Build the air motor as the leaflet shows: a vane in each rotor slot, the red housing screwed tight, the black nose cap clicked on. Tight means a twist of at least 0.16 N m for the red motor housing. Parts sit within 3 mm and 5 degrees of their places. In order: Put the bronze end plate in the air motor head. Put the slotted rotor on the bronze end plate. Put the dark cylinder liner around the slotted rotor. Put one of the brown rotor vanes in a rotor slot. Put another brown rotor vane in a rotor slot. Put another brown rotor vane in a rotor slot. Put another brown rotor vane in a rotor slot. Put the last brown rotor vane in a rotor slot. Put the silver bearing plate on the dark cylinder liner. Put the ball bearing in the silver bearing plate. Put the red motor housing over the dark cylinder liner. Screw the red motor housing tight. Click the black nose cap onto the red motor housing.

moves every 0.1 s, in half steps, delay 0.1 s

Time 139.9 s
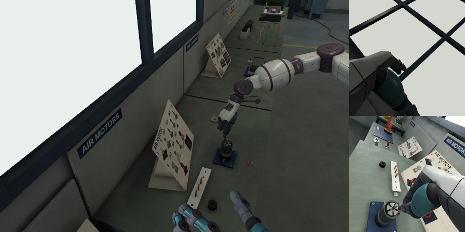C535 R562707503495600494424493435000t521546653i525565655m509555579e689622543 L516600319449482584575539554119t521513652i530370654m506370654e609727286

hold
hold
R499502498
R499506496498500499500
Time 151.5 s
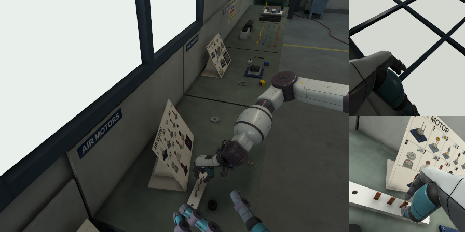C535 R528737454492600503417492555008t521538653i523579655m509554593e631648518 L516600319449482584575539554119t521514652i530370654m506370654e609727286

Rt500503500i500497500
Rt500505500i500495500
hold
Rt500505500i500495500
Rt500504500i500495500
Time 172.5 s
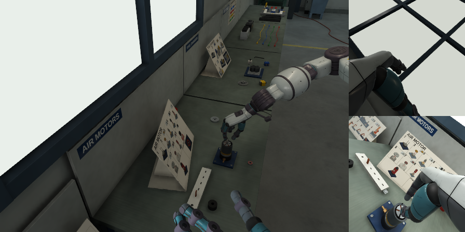C535 R566707496488599504401488494008t521537653i524578655m508554593e699627544 L516600319449482584575540554119t521514652i530370654m506370654e609727287

R453478441499514498500
R434494417499522498500
R424510406498528499500e367512481
R422522400498530501500e354518470
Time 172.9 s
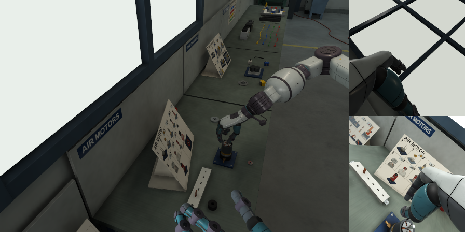C535 R554705481490599504401490509008t521537653i524578655m508554593e679627542 L516600319449482584575539554119t521514652i530370654m506370654e609727286

R422524400498532501500e350522459
R422532400498534501500e349530449
R420530400496534501500e352532436
R425538401498532501500e358538427
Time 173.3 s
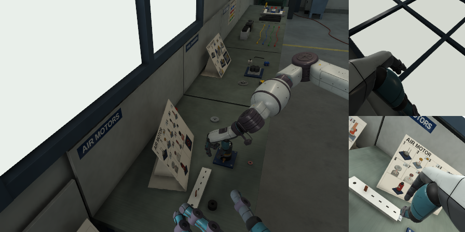C535 R539711460491600503406491532008t521537653i524578655m508554593e648632531 L516600319449482584575539554119t521514652i530370654m506370654e609727287

R426536405498530501500e368538420
R433536414498526501500e387536421
R442530425501522502500e407532425
R455528440501516502500e429528438
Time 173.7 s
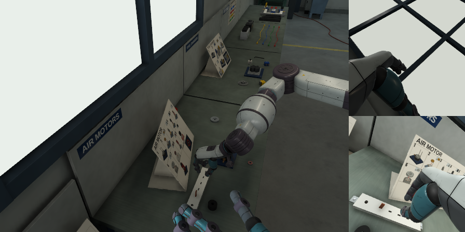C535 R525718442492600503414492550008t521537653i524578655m508554593e625639515 L516600319449482584575539554119t521514652i530370654m506370654e609727287

R465522454501510502500e448522451
R480512475501506502500
hold
hold
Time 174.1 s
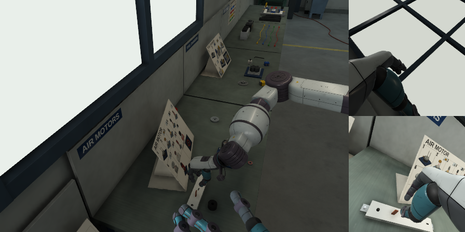C535 R521721435492600504416491554008t521537653i524578655m508554593e618642508 L516600319449482584575539554119t521514652i530370654m506370654e609727286

hold
R500526500
R500550500498500499500
R500560500e500528494
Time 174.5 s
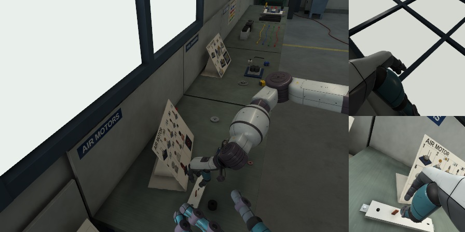C535 R521726435492600503416492554008t521537653i524578655m508554593e618645507 L516600319449482584575539554119t521514652i530370654m506370654e609727286

R498546501
R500536500
R504534501
R501524502
